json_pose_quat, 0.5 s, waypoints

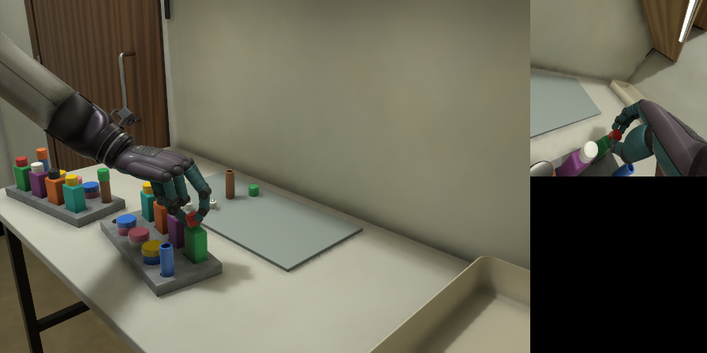R 467 -36 97, 19 -33 -93, 41 -83 38, 15, tips 15 33 124, 23 62 125, 6 63 125, -10 43 56, -22 42 51. Base. Camera 32 -572 430, 70 61 -37, 66 -75 1
{"arm": {"position": [0.467, -0.036, 0.097], "rotation": [0.185, 0.955, 0.227, 0.057], "gripper": 0.015, "thumb": [0.015, 0.033, 0.124], "index": [0.023, 0.062, 0.125], "middle": [0.006, 0.063, 0.125], "ring": [-0.010, 0.043, 0.056], "little": [-0.022, 0.042, 0.051]}, "base": [0.000, 0.000, 0.000]}

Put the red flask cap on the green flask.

{"arm": {"position": [0.468, -0.039, 0.092], "rotation": [0.046, 0.972, 0.229, 0.023], "gripper": 0.000, "thumb": [0.016, 0.046, 0.119], "index": [0.022, 0.055, 0.122], "middle": [0.006, 0.056, 0.122]}}
